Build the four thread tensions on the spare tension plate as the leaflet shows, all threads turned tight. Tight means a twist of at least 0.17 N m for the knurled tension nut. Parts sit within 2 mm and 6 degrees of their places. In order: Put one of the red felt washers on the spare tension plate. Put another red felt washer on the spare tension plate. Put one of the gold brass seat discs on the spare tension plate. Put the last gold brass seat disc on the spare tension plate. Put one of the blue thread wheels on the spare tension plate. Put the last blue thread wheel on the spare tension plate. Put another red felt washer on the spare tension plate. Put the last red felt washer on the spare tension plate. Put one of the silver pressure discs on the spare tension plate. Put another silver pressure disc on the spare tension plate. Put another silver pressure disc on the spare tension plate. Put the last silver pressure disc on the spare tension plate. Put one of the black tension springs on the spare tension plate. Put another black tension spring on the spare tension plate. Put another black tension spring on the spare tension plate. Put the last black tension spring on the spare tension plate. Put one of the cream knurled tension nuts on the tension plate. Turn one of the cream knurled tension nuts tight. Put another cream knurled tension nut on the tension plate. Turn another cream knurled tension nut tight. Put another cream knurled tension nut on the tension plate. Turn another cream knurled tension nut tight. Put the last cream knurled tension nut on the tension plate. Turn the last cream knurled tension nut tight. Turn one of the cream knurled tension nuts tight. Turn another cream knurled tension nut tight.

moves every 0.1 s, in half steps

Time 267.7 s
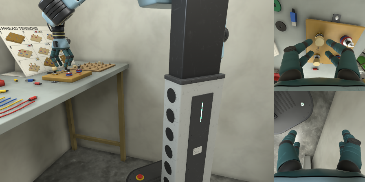C519 R586641507492598520501480598112t519434631i519566631m481566631r481434631e594512486 L397547497500600500599500489033t518525631i519475631m481476631r481524631e427486426

L526498504499354502500
L524500510499354502500
L520500514500354500500
L517498517500356500500
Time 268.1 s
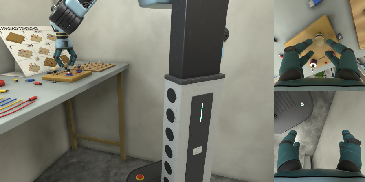C519 R586641507492598520501480598112t519434631i519566631m481566631r481434631e594512486 L401547498500600500571500571033t518525631i519475631m481476631r481524631e434494429

L513498520500356500500e540540540
L508498523499356502500e540536546
L505500521499364502500e537530549
L502500516499404502500
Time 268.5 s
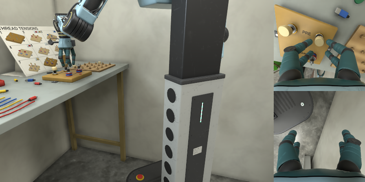C519 R586641507492598520501480598112t519434631i519566631m481566631r481434631e594512486 L403547502500600500492500600033t518525631i519475631m481476631r481524631e441501436

hold
L502498501500484500500
hold
L501498498500500500500
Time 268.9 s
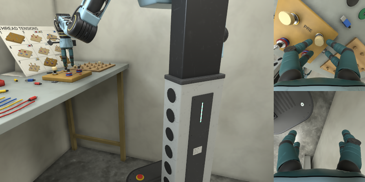C519 R586641507492598520501480598112t519434631i519566631m481566631r481434631e593512486 L403547503500600500470500595033t518525631i519475631m481476631r481524631e443502439

Lt500494500i500506500m500506500r500494500
L503498499500504500500t500499500i500503500m500502500r500497500
L503498499500504500500t500495499i500508498m500508498r500492498
L503498497500506500500t500495500i500505500m500505500r500495500
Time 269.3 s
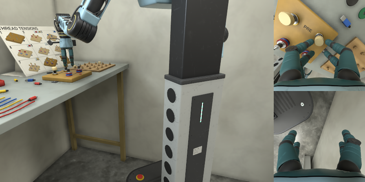C519 R586641507492598520501480598112t519434631i519566631m481566631r481434631e593512486 L403547503500600500472500596026t518522631i519479631m481480631r481520631e443502439

L501498496500506500500t500496500
L501498496500510500500t500501501i500499501m500503501r500497501
L501500496500520500500t500498499i500504499m500502499r500498499
L504500491500558500500t500493498i500510496m500507497r500492497
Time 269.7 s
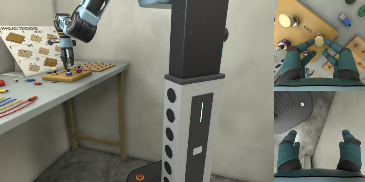C519 R586641507492598520501480598112t519434631i519566631m481566631r481434631e593512486 L403547502500600500478500597023t518520631i519480631m481484631r481516631e443501438

L502500484500600500500t500489496i500516493m500513494r500487494
L498498478500630500500i500517493m500512495r500488495
L494498476500642500500t500490497i500518494m500509497r500491497e454456452
Re503500499 L489498479500644500500t500490497r500495498e452452458
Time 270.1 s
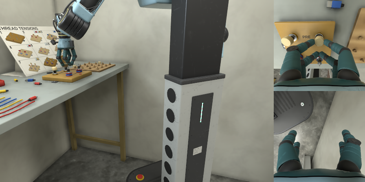C519 R586641507492598520501480598112t519434631i519566631m481566631r481434631e593512486 L402547499500600500545500590019t518517630i519482631m481493627r481506627e437497432

L486498481500644500500i500517494
L482498486501644498500
L480498492501644498500
L478498496501644498500
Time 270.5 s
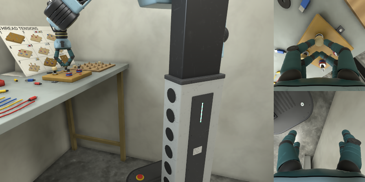C519 R586641507492598520501480598112t519434631i519566631m481566631r481434631e594512486 L399547497500600500597500523019t518517631i519482631m481494627r481506627e429488427

L478498502500644500500
L480498507500644500500
L482498512500644500500
L485498516500644500500
